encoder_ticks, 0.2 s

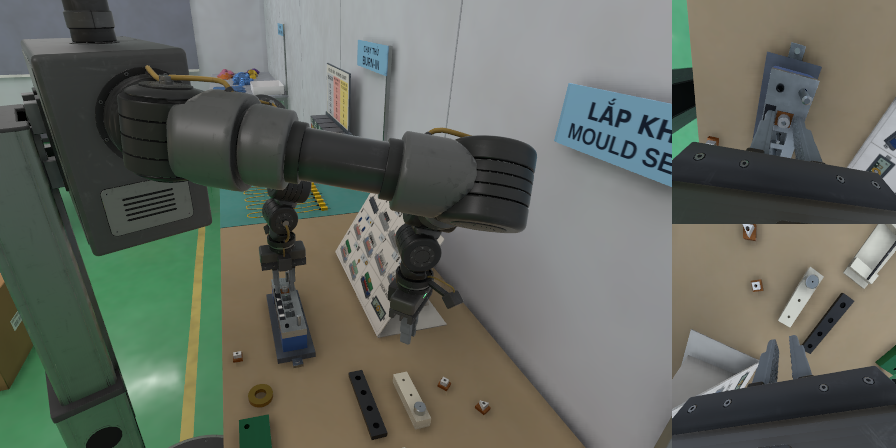R joints 83 48 -117 106 -60 -14 34, 440 -346 143, 0 0 -100, -92 -38 0, 17. L joints 73 -4 -119 98 -65 -20 81, 349 9 89, 0 0 -100, 94 -35 0, 26. Torso joints 913. Base. Camera -53 -774 728, 52 72 -46, 81 -59 0
2987,2589,715,3258,1369,1892,2433,17,2880,2000,690,3164,1313,1816,2975,26,913,0,0,2048

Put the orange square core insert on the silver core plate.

2987,2591,716,3239,1372,1902,2422,31,2888,2000,697,3176,1304,1820,2986,26,913,0,0,2048
